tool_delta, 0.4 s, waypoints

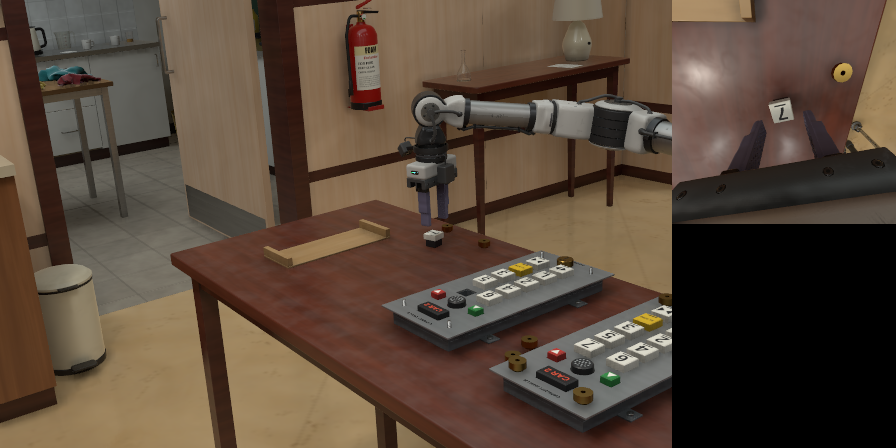R 164 520 1636, 1 100 0, 68 0 73, 48. Base. Camera 585, -2 30 95, 100 8 0

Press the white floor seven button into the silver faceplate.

R502497521500500500500 B500500500
